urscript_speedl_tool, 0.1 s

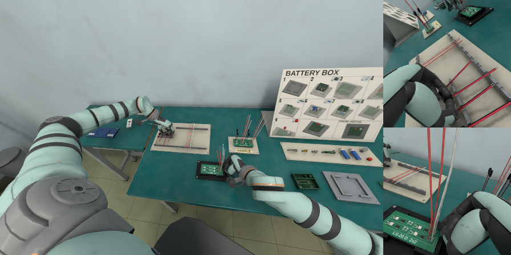R 85 506 228, -52 84 17, 21 -7 98, 0, tips 18 37 68, 14 42 105, 5 37 63. L -173 522 418, -2 98 -20, -100 -1 5, 0, tips 14 -29 90, 16 -47 91, 6 -37 62. Base. Head 29 39. Camera 532, -7 75 66, 100 9 0

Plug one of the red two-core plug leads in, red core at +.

speedl(in_tool([0.000, 0.000, 0.000, 0.00, 0.00, 0.00]), a=5) # right
rq_move(255) # right
set_thumb([0.000, 0.000, 0.000]) # right
set_index([0.000, 0.000, 0.000]) # right
set_middle([0.000, 0.000, 0.000]) # right
speedl(in_tool([0.010, 0.004, -0.040, 0.00, 0.00, 0.00]), a=5) # left
rq_move(255) # left
set_thumb([0.000, 0.000, 0.000]) # left
set_index([0.003, 0.011, 0.005]) # left
set_middle([0.000, 0.000, -0.009]) # left
set_base([0.000, 0.000, 0.00])
set_head([0.00, 0.00])
